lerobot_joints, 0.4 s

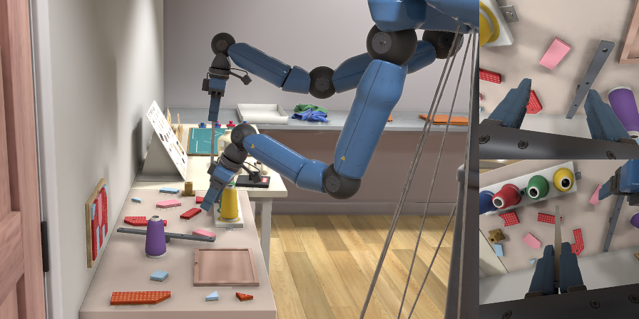R joints -26 62 53 1 -108 -7, 680 78 338, 10 7 -99, -54 84 0, 10. L joints -4 11 98 -10 -85 22, 587 217 114, 41 14 -90, -33 95 -1, 72. Torso joints 732. Base. Camera -402 1596 646, 53 -82 -23, -84 -55 2
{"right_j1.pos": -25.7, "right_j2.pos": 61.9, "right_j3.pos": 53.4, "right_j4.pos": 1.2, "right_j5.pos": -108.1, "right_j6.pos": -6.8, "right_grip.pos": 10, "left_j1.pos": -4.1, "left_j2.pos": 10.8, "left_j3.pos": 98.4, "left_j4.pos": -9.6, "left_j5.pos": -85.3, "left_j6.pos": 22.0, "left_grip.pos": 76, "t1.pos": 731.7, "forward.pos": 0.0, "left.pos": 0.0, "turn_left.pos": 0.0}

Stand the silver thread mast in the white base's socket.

{"right_j1.pos": -18.6, "right_j2.pos": 54.6, "right_j3.pos": 59.0, "right_j4.pos": 2.3, "right_j5.pos": -103.1, "right_j6.pos": -16.5, "right_grip.pos": 0, "left_j1.pos": -4.1, "left_j2.pos": 10.8, "left_j3.pos": 98.3, "left_j4.pos": -9.7, "left_j5.pos": -85.2, "left_j6.pos": 22.0, "left_grip.pos": 76, "t1.pos": 731.8, "forward.pos": 0.2, "left.pos": -0.2, "turn_left.pos": 0.0}
